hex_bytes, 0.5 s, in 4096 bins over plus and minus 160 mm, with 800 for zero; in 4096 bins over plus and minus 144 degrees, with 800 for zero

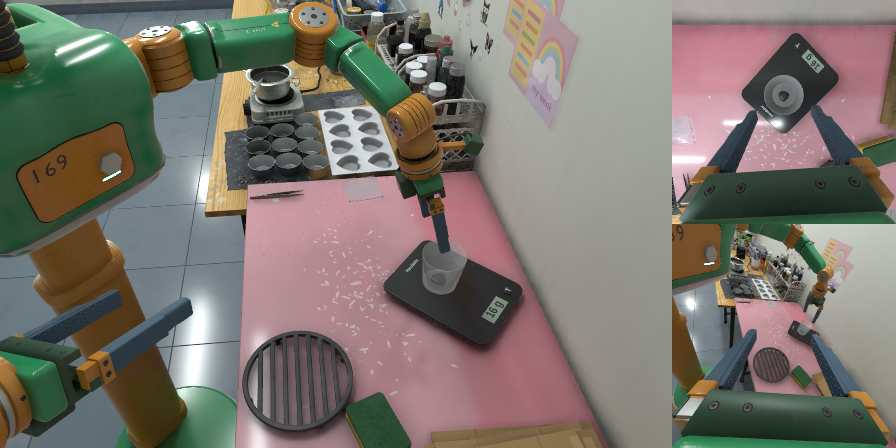R -187 391 301, 41 36 84, 90 -27 -33, 80. L 166 598 628, 28 96 3, 19 -2 -98, 80. Camera 1544, 0 68 73, 100 0 0

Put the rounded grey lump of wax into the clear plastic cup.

done
